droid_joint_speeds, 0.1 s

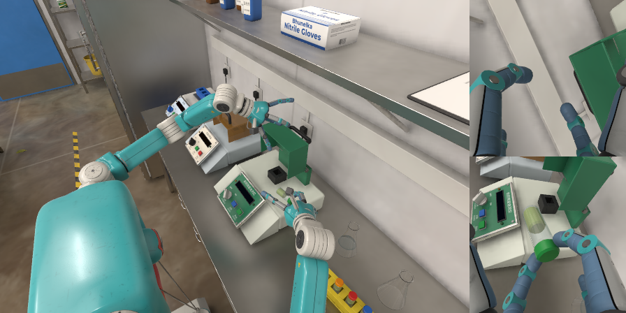R joints 59 46 -26 96 -88 60 -84, 563 -107 304, 37 83 -42, 76 -53 -38, 126, tips 0 -95 109, 17 0 124, 0 62 123, -16 0 124. L joints 91 38 -39 77 -121 72 -121, 660 92 441, 77 -39 -50, -62 -29 -73, 126, tips 0 94 111, 30 0 124, 0 -83 118, -29 0 123. Torso joints 451. Camera 203 -507 940, 31 69 -65, 89 -46 -6

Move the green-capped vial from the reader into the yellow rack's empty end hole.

[0.24, 0.14, -0.25, -0.11, -0.07, 0.43, -0.25, 0.00, 0.000, 0.000, 0.000, 0.000, 0.000, 0.000, 0.000, 0.000, 0.000, 0.000, 0.000, 0.000, 0.16, -0.06, -0.28, -0.47, -0.24, -0.19, -0.55, 0.00, 0.000, 0.000, 0.000, 0.000, 0.000, 0.000, 0.000, 0.000, 0.000, 0.000, 0.000, 0.000, 0.000]
